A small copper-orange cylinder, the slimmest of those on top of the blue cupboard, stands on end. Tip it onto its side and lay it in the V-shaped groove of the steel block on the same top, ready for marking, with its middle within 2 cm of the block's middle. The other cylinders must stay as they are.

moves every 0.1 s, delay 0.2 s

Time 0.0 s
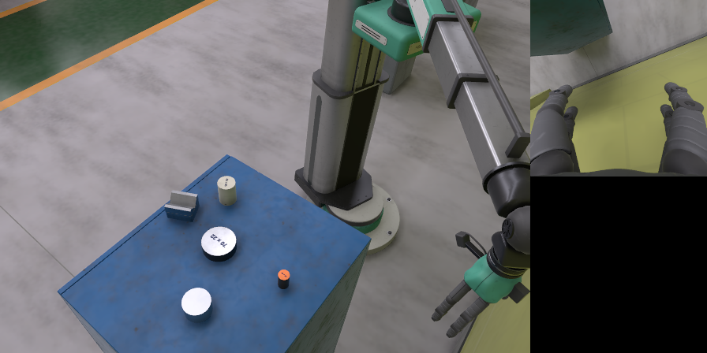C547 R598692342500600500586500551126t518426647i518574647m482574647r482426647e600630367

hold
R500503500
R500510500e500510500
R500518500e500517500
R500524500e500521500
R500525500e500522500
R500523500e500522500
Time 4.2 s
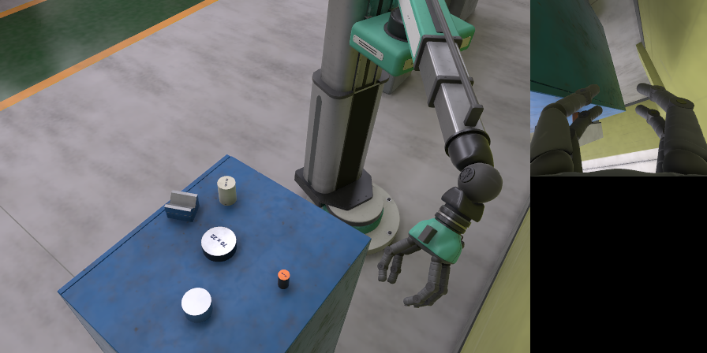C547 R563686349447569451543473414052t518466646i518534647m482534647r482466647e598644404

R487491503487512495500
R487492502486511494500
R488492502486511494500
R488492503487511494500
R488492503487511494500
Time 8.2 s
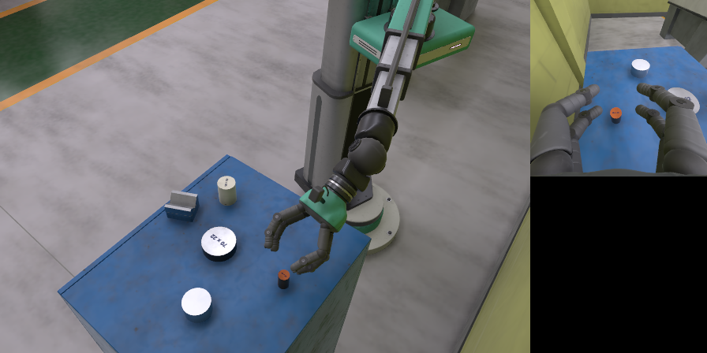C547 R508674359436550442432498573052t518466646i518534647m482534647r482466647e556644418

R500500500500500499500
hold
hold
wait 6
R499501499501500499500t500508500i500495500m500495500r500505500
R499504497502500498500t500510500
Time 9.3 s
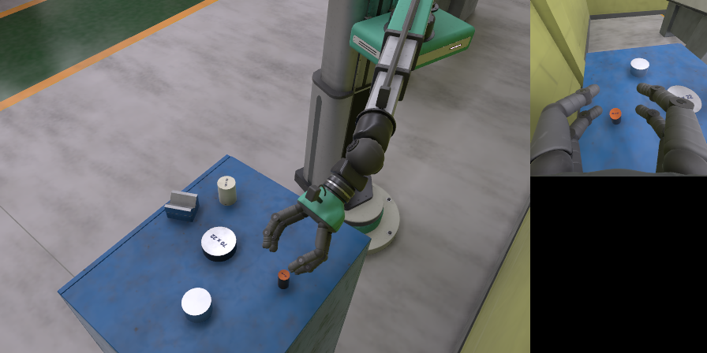C547 R507675359436550441432500574052t518466646i518534647m482534647r482466647e556644419

R498508495503500496500t500505500i500495500m500495500r500505500
R498513494505500495500t500504500i500495500m500495500r500505500
R497516493507500493500i500495500m500495500r500505500
R497518494507500492500t500504499i500495499m500495499r500505499
R498516496507500492500t500501500i500497500m500497500r500503500
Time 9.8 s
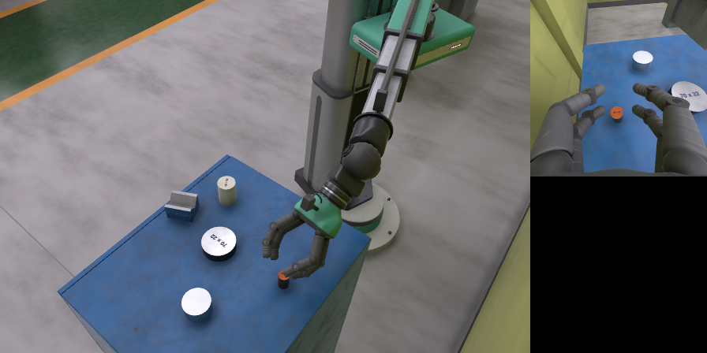C547 R506680356441559446432500574035t518475646i518527647m482527647r482473647e552644413

R498513498506500494500t500503500i500495499m500495499r500505499
R499509499504500496500i500497500m500497500r500503500
R499506499502500497500t500504500i500496500m500496500r500504500
Rt500504500i500496500m500496500r500504500
R500501500t500504500i500496500m500496500r500504500
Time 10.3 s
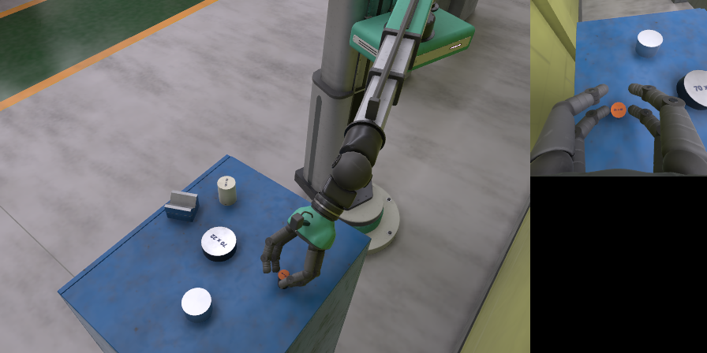C547 R506687355447570452432500574026t518480646i518521646m482521646r482479646e548644408

Rt500504500i500496500m500496500r500504500
Rt500504500i500496500m500496500r500504500
Rt500504500i500496500m500501500r500499500
Rt500504500i500496500m500501500r500499500
Rt500504500i500496500
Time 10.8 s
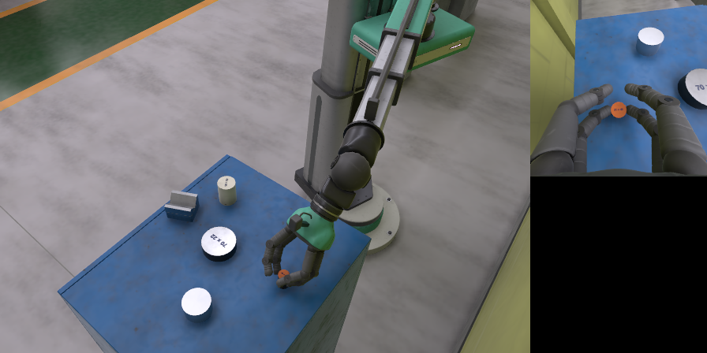C547 R506687355448570452432500574013t518486646i518515646m482518647r482482647e548644408

Rt500504500i500496500
Rt500504500i500496500
Rt500504500i500496500
Rt500504500i500496500
Rt500504500i500496500
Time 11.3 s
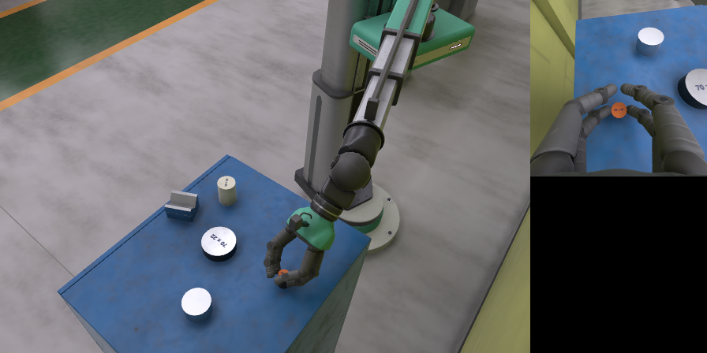C547 R506687355448570452432500574001t518492646i518510646m482519647r482481647e548644408

Ri500496500
Rt500502499i500496498m500495499r500505499
Rt500503498i500494497m500493498r500507498
hold
Ri500495498
hold
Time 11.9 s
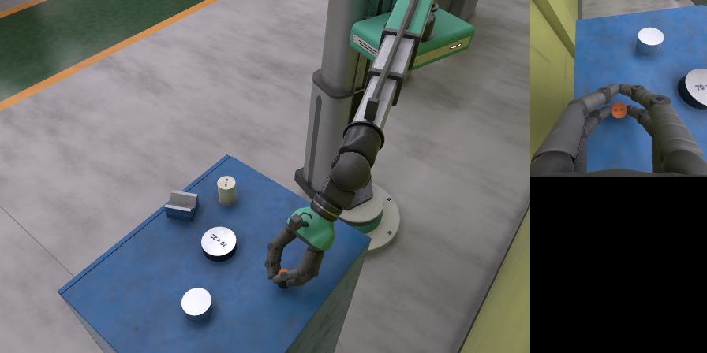C547 R506687355448570452432500574000t518494646i518507646m482518646r482483646e548644408

hold
R500498500499500501500
R500496501498500502500
R499491503496501505500
R497487505494502507500
R492483510493504508500
R484480516493507509500i500496499
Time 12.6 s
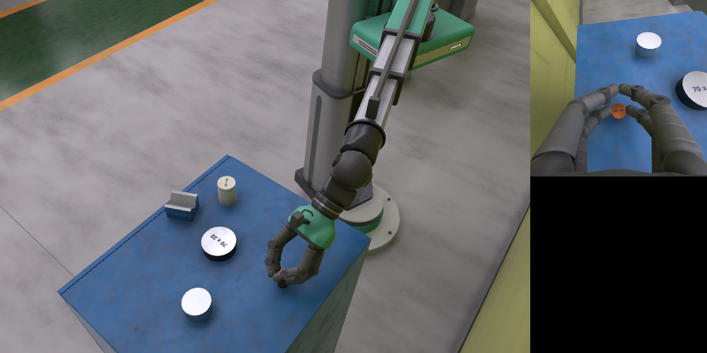C547 R505684356444565449433500574000t518494646i518507646m482516646r482484646e550644411

R476480522493511510500t500502499i500496498r500501500
R470482526494514509500
R466486529496515507500t500501500i500498500m500499502r500501502
R464490530497516505500
R462492530498517504500t500501500m500498501r500502501
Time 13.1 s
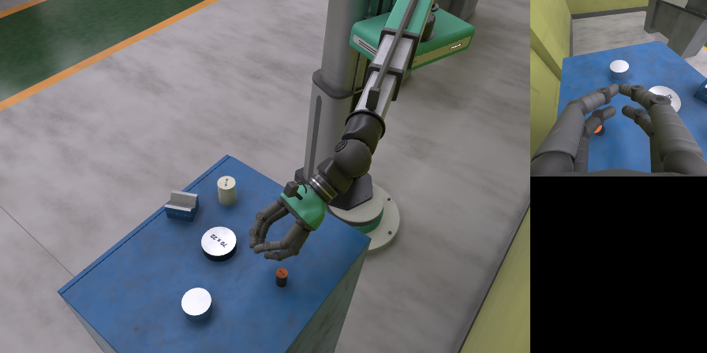C547 R493674367425549455448500585000t518494646i518507646m482512645r482488645e548644419

R461494530499517503500i500497500m500496500r500505500
R462496530500516502500m500495500r500505500
R461497531500517502500t500501500i500497499r500505500
R461498530500517501500i500497499m500495500r500504500
R461500530500516500500t500504498i500493497m500496498r500504498
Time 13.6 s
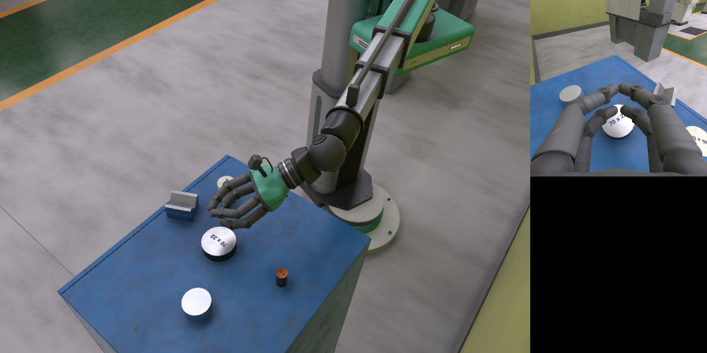C547 R473670383413543476474500596000t518494647i518507648m482509646r482492647e538644420

R463501529500516500500t500506498i500492497m500495498r500505498
R465501527500515499500
R471502522500513499500m500496498r500505498
R477503517500510499500
R485503511500506499500t500504498i500493497
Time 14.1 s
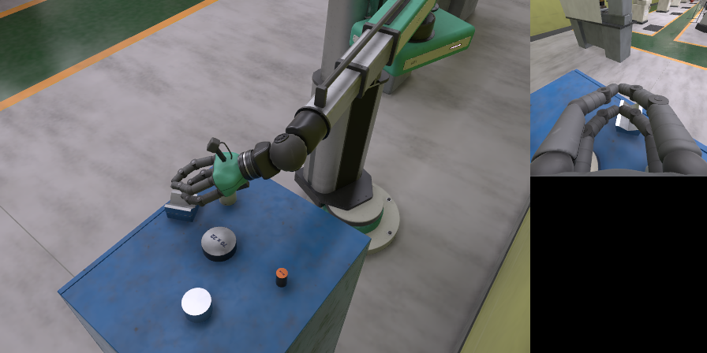C547 R452670400410543503504500600000t518494647i518506647m482507646r482494647e521644419

R492502507500503499500
R497501503500502499500
R499501500i500494497
hold
Rt500503498
